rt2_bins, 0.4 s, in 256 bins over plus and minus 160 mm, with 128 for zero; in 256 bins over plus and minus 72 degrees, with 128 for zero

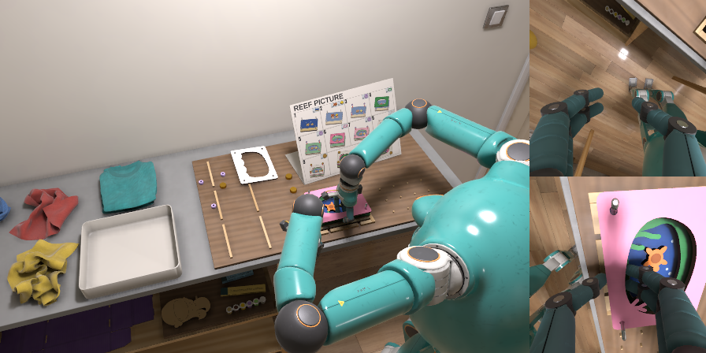R 402 7 66, 6 -5 -100, 86 -51 8, 22, tips 0 -22 146, 12 17 147, -12 16 147. L 306 308 185, 0 0 -100, 0 -100 0, 38, tips 0 28 145, 12 -27 147, -12 -27 147. Base. Camera -108 813 1174, 52 -48 -71, -70 -72 -4

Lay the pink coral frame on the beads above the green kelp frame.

0 128 128 137 128 128 128 175 128 122 128 128 136 128 128 137 128 128 128 128 128 128 128 177 128 128 128 128 128 128 128 128 128 128 128 128
